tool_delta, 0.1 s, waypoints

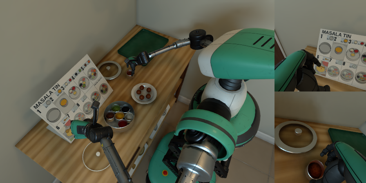R -50 934 857, -20 98 -8, -39 0 92, 46, tips 15 5 124, 15 88 126, 6 44 74, -10 40 66, -21 39 59. L -238 747 377, -4 79 62, 100 0 7, 37, tips 15 -11 124, 14 -82 125, 6 -44 74, -10 -40 66, -21 -39 60. Base. Camera 999, 0 81 59, 100 0 0

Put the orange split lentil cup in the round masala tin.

R499501511501501500499t500500500i500500500m500500499r500500500l500500500 L500500500500500500499t500500500i500501500m500500500r500500500l500500500 B500500500
